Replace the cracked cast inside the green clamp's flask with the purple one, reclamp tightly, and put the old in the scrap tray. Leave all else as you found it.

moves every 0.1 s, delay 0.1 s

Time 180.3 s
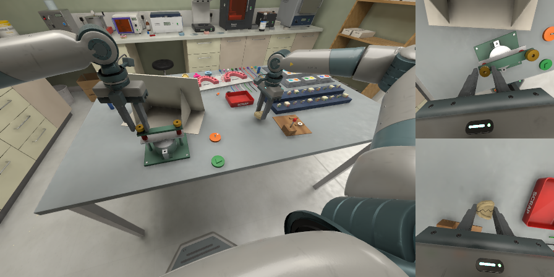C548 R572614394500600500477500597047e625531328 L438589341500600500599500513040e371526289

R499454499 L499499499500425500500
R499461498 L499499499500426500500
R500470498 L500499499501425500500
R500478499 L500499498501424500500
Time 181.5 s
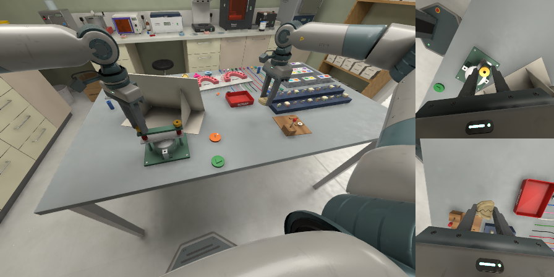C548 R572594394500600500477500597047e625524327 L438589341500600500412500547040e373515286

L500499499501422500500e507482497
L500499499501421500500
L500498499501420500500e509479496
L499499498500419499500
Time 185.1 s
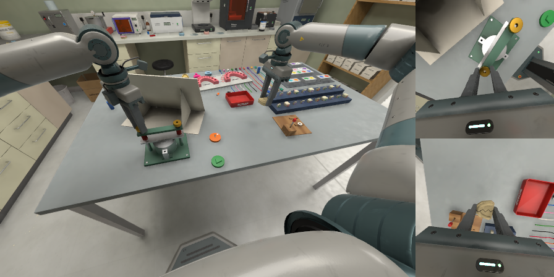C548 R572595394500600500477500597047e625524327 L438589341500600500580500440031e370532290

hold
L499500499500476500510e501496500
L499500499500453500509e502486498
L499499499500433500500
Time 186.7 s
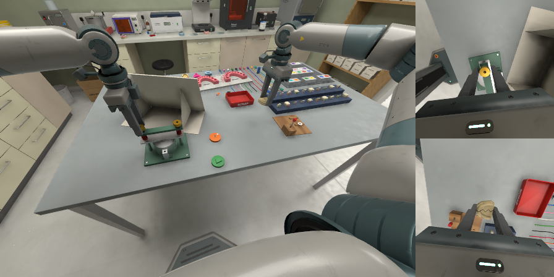C548 R572595394500600500477500597047e625524327 L438589341500600500474500596040e372517287

L500499499500421500500e507483498
L500499498500422500500
L499499499500422500500e508480497
L499499498500422500500
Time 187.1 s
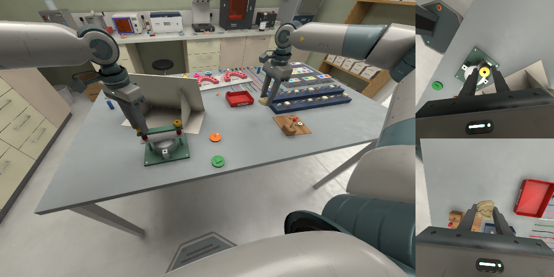C548 R572594394500600500477500597047e625524327 L439589341500600500410500543040e374512286

L499499499501420500500
L500499499500419500500e510480497
L500499498500418500500
L499499499500418500500e513477496
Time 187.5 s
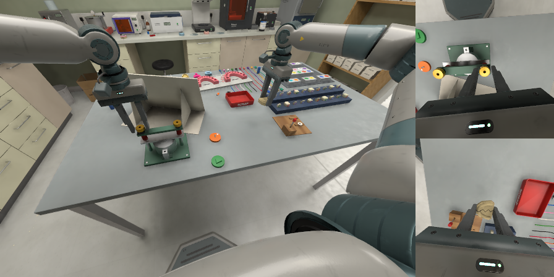C548 R572595394500600500477500597047e625524327 L438589341500600500409500459040e376505284

L499499498501418500500
L499499499501429500500
L499499499501473500500e505493499
L499499499500520499482
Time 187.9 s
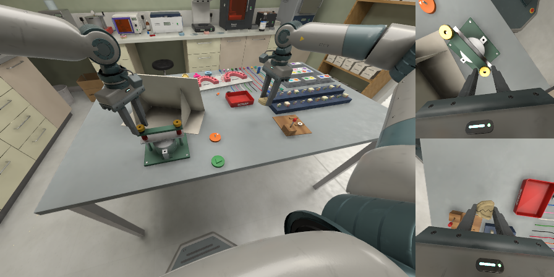C548 R572595394500600500477500597047e625524327 L438589341499600500473500404040e380498283

L499499498500557500500e491518505
L499500499500573500500
L499500499500580500500e489524507
L499500499500581500500
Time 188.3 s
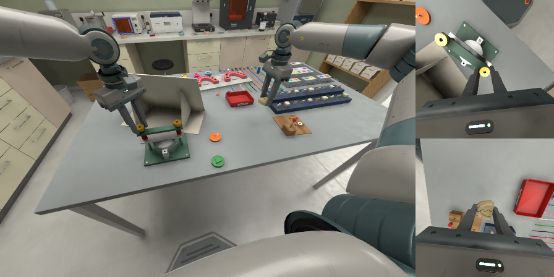C548 R572594394500600500477500597047e625524327 L438589341500600500440500420031e378501283

L499500499500581500500
L499500499500579500500e493523507
L499500499500579500500
L499500499500578500500e495520506
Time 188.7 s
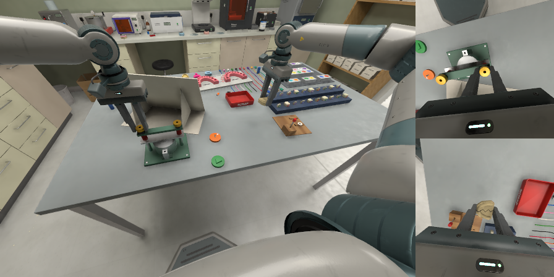C548 R572595394500600500477500597047e625524327 L439589341500600500400500495031e375509285

L499500499500578500500
L499500499500578500500e497518506
L499500499500579500500
L499500499500579500500
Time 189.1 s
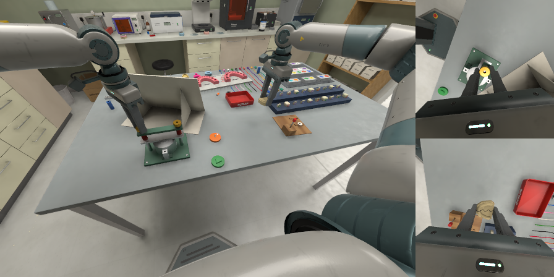C548 R572595394500600500477500597047e625524327 L439589341500600500430500572031e373514286

L499500499500578500500e497518505
L499500499500578500500
L499500499500578500500e498514504
L499500499500578500500
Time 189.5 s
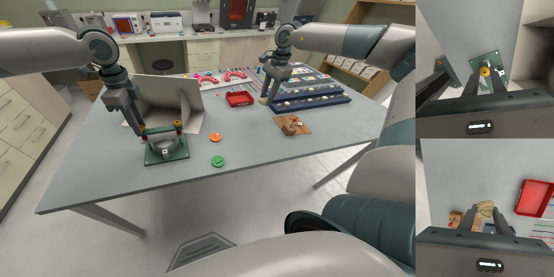C548 R572595394500600500477500597047e625524327 L438589341500600500509500600031e372520288

L499500499500578500500
L499500499500578500500e499515504
L499500499500579500500
L499500499500579500500e499513503
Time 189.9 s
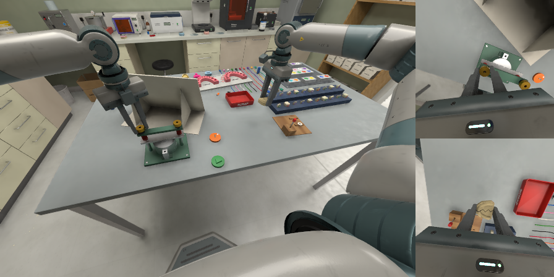C548 R572595394500600500477500597047e625524327 L438589341500600500581500559031e371525289

L499500499500579500500
L499500499500578500500
L499500499500571500500e500511503
L499500499500550500500
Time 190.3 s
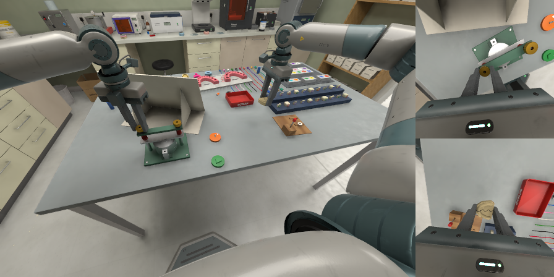C548 R572594394500600500477500597047e625524327 L438589341500600500597500478031e371529290

hold
hold
hold
hold
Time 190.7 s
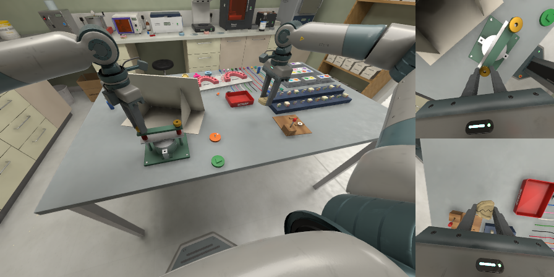C548 R572594394500600500477500597047e625524327 L438589341500600500579500439031e371530290

hold
L499500499500477500510
L499500499500453500509
L499499499500433500500e501492499
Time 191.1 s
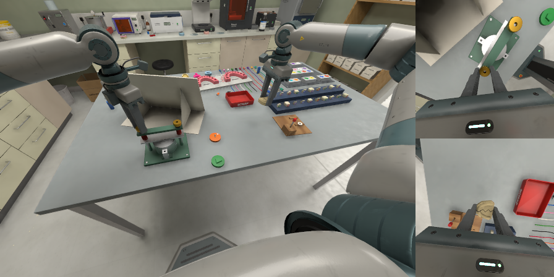C548 R572594394500600500477500597047e625524327 L438589341500600500581500442041e371530290

L500498498501426500500
L500498498501423500500e502486498
L500499498501422500500
L499499498500422500500e502485497
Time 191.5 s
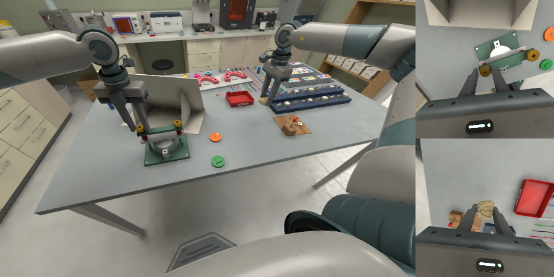C548 R572595394500600500477500597047e625524327 L438589341500600500599500513040e371527289

L500499499500422499500
L499499499500422499500
L500499499500422500500e503487498
L499499498500422500500
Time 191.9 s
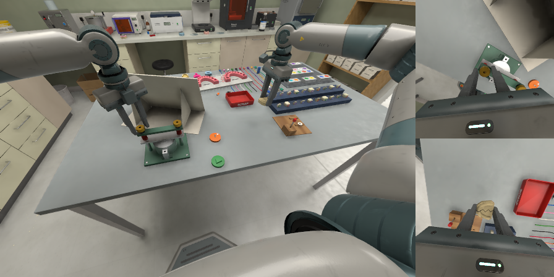C548 R572595394500600500477500597047e625524327 L438589341500600500555500583040e371522288

L499499498500422500500e505484498
L500499498500421500500
L500499499500421500500
L499499499500422500500e506484498
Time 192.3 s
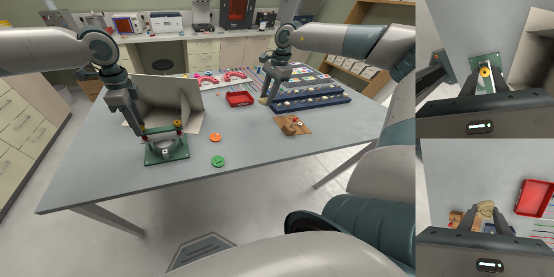C548 R572595394500600500477500597047e625524327 L438589341500600500473500596040e372517287

L499499499500422500500
L499499498500422500500e506482497
L500499498501422500500
L500499499501421500500e508481497
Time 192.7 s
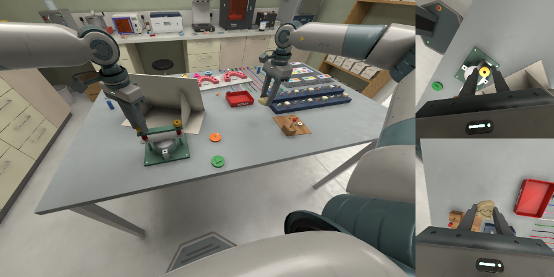C548 R572594394500600500477500597047e625524327 L438589341500600500410500543040e374512286

L500499499501420500500
L499499499500419499500e510480497
L499499499500419499500
L499499498500418499500e512478496
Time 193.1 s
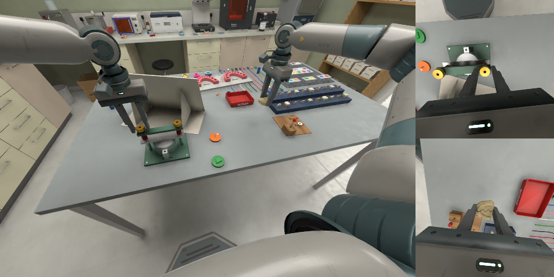C548 R572595394500600500477500597047e625524327 L439589341499600500409500459040e376506285

L499499498500418500500
L499499498500429500500
L499499499500472500500
L499500499500520500483e497508503
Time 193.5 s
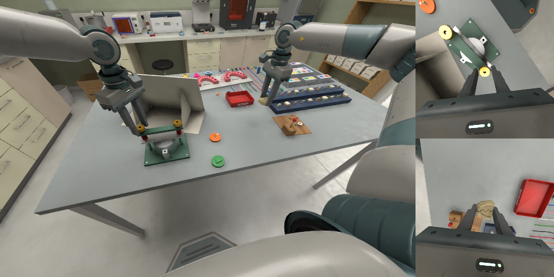C548 R572594394500600500477500597047e625524327 L439589341500600500473500404040e380499283

L499500499500557500500
L499500499500574500500e490522506
L499500499500580500500
L499500499500581500500e490524506
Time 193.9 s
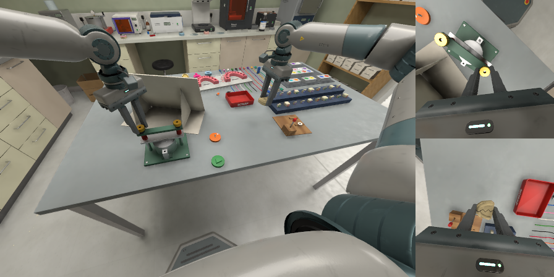C548 R572594394500600500477500597047e625524327 L438589341500600500441500420030e378502284

L499500499500581500490
L499500499500580500500e492522506
L499500499500579500500
L499500499500578500500e494521506
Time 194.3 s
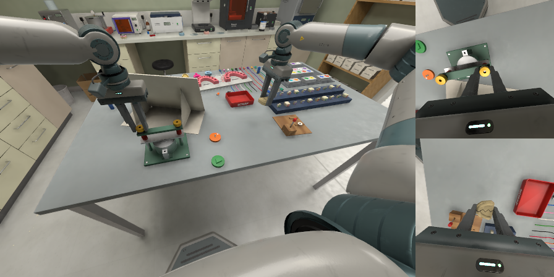C548 R572594394500600500477500597047e625524327 L439589341500600500400500495030e375509285

L499500499500578500500
L499500499500578500500e496518505
L499500499500579500500
L499500499500579500500
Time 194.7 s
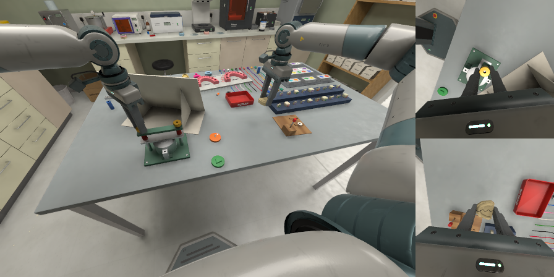C548 R572595394500600500477500597047e625524327 L439589341500600500430500572030e373515286

L499500499500578500500e498517505
L499500499500578500500
L499500499500578501500
L499500499500578501500e499515505
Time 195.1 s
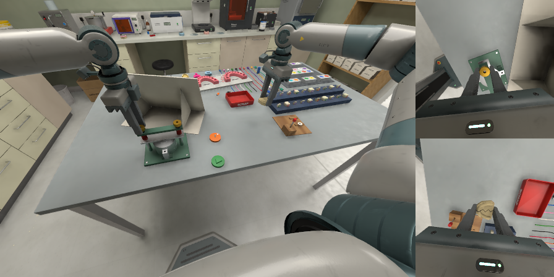C548 R572595394500600500477500597047e625524327 L439589341500600500509500600030e372520287

L499500499500578501500
L499500499500578501500e500514505
L499500499500579501500
L499500499500579500500e500513504
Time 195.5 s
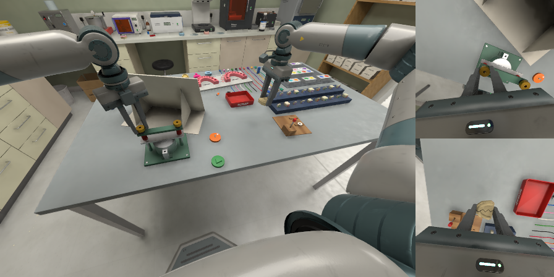C548 R572595394500600500477500597047e625524327 L439589341500600500581500559030e371525289

L499500499500579500500
L499500499500578500500e501511504
L499500499500571500500
L499500499500550500500
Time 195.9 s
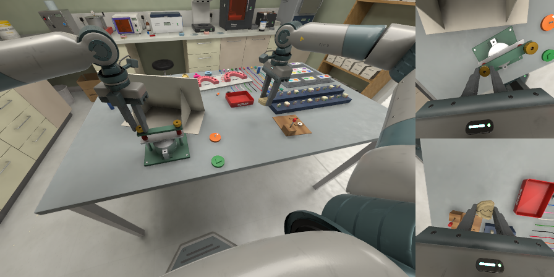C548 R572595394500600500477500597047e625524327 L438589341500600500597500478030e370529290

hold
hold
hold
hold
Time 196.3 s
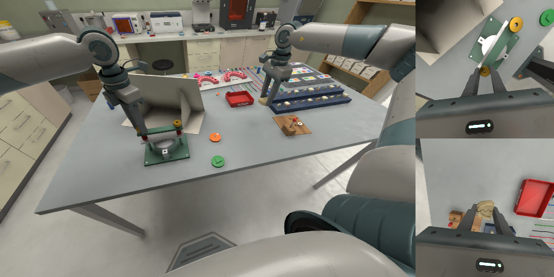C548 R572595394500600500477500597047e625524327 L438590341500600500579500439030e370531290

hold
L499500499501476500510
L499500499501453500500e501493499
L499500499500433500500
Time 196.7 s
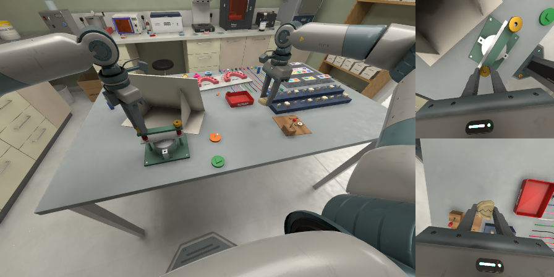C548 R572595394500600500477500597047e625524327 L438590341500600500581500442035e370531290

L500499498500426500500e503487499
L500498498500423500500
L500498498500422500500
L499499498500422500500e502487498
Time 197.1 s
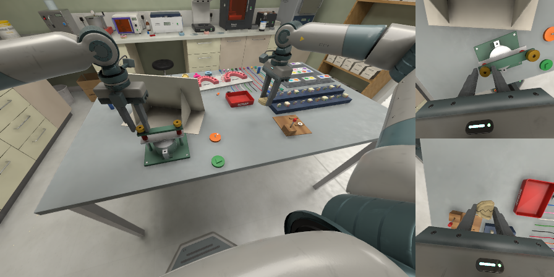C548 R572595394500600500477500597047e625524327 L439590341500600500599500513040e371527289

L499499499500422500500
L499499499500422500500
L500499499500422500500e504485498
L500499498501422500500
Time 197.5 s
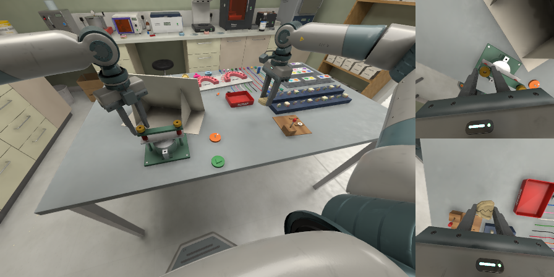C548 R572595394500600500477500597047e625524327 L438590341500600500555500583040e371523288

L499499498500422500500
L499499499501422500500e504486498
L499499499500421500500
L500499499500421500500e506483498
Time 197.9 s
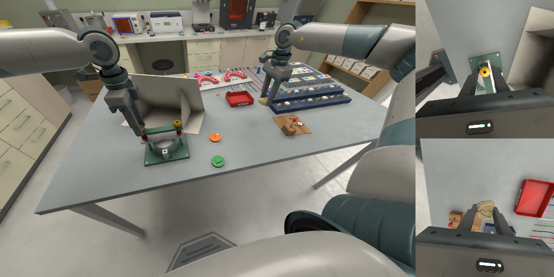C548 R572595394500600500477500597047e625524327 L438590341500600500474500596040e372518287

L500499498500422499500
L499499499500422500500e506483497
L499499498500422500500
L499499499500421500500e508481497
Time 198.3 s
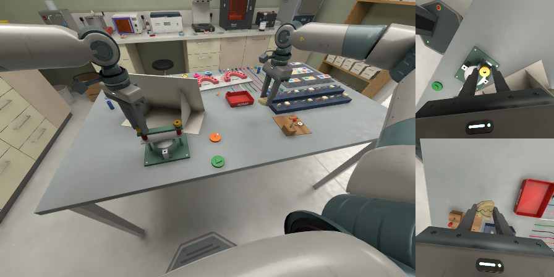C548 R572595394500600500477500597047e625524327 L438590341500600500410500543040e374513286

L500499498501420500500
L499499499501419500500
L499499498501419500500e510480497
L499499498500418499500
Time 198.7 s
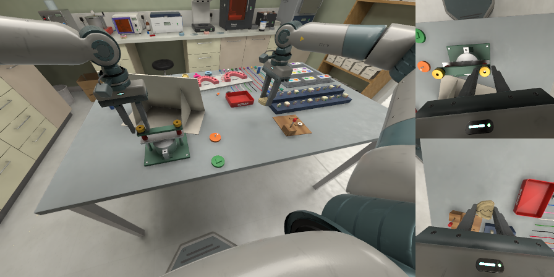C548 R572595394500600500477500597047e625524327 L438590341499600500409500459040e376506285

L499499499500418499500e513477496
L500499499500429499500
L500499499500471500500
L500499499501518500482
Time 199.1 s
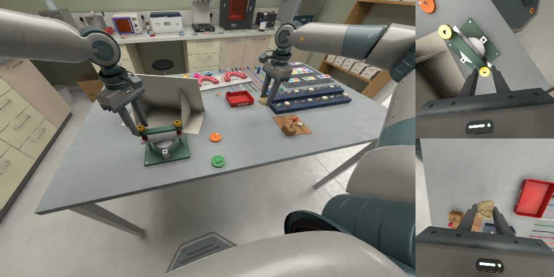C548 R572595394500600500477500597047e625524327 L438590341500600500473500404040e379499283

L499500498500553500500e492517505
L498500499500569500500
L499500499500575500500
L499500499500577500500e491523506
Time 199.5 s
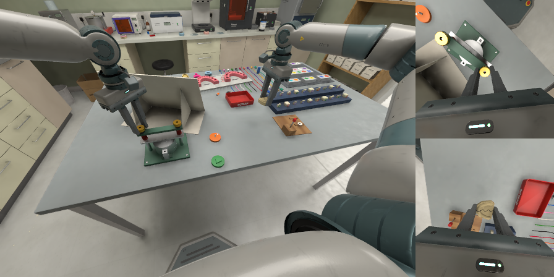C548 R572594394500600500477500597047e625524327 L439589341500600500443500418031e378502284

L499500499500578500500
L499500499500578500500e493521506
L499500499500578500500
L499500499500578500500e495520506
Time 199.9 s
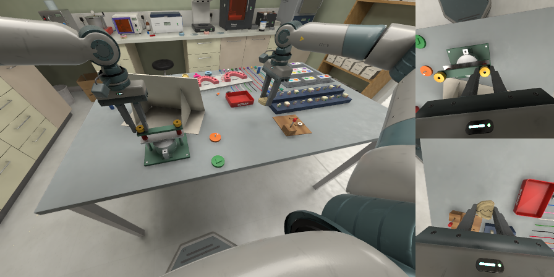C548 R572594394500600500477500597047e625524327 L439589341500600500401500487031e375509285

L499500499500578500500
L499500499500578500500e496519505
L499500499500578500500
L499500499500578500500e497517505
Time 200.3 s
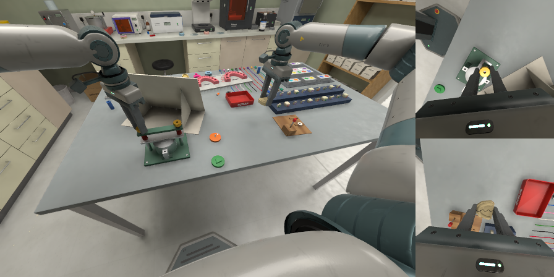C548 R572595394500600500477500597047e625524327 L438590341500600500425500566031e373515286

L499500499500578500500
L500500499500578500500
L500500499500578500500e499516505
L500500499500578500500
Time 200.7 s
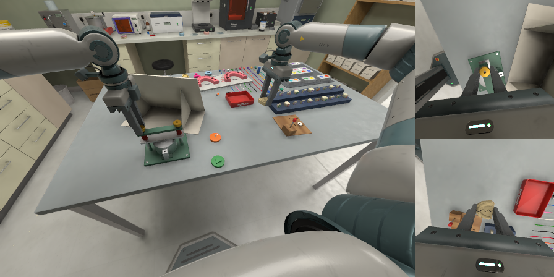C548 R572595394500600500477500597047e625524327 L438590341500600500500500600031e372520287

L500500499500578500500
L500500499500578500500e499514504
L499500498500578500500
L499500498500573500500
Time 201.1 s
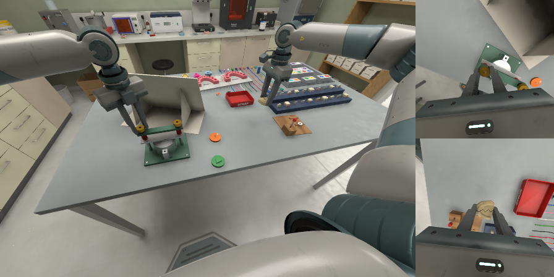C548 R572594394500600500477500597047e625524327 L439589341500600500575500566031e371525289

L499500498500552500500
R499498498 L499500498500530500500
hold
hold
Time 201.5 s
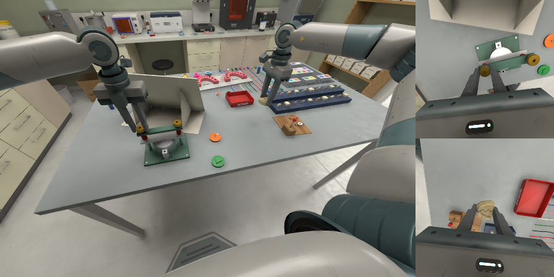C548 R572595394500600500477500597047e625524327 L438590341500600500600500509032e370528289

hold
hold
L499500499500513500500e501500501
L499500499500525500500
